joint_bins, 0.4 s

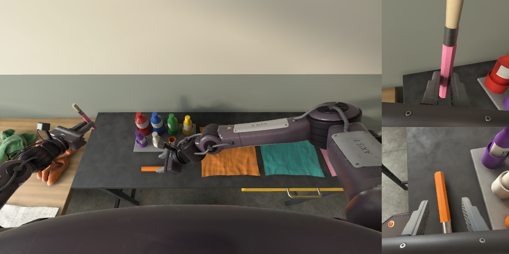R joints 66 22 -110 99 -23 -13 64, 364 124 914, 5 64 -77, 100 -8 0, 50. L joints -32 50 15 96 -19 15 -138, 504 422 994, 88 -32 -34, -34 -94 0, 15. Torso joints 870. Base. Head 0 57. Camera 124 2 1567, 54 0 -84, 0 -100 0

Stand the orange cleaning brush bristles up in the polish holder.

121 112 119 103 136 142 115 106 128 128 128 128 128 128 128 21 128 128 128 128 128 128
